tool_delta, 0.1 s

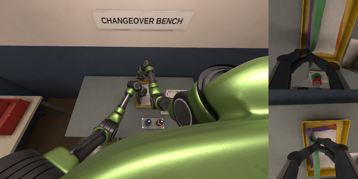R 64 815 554, 5 100 0, 100 -5 4, 0, tips 0 8 139, 12 17 146, -12 18 145. L 72 814 350, 4 100 0, 100 -4 3, 0, tips 0 -6 140, 12 -18 144, -12 -18 145. Base. Head -22 62. Camera 951, 0 88 47, 100 0 0

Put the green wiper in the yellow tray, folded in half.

R499516514498500500500t500515489i500478490m500486494 L499516514497500500500t500483488i500517493m500517493 B500500500
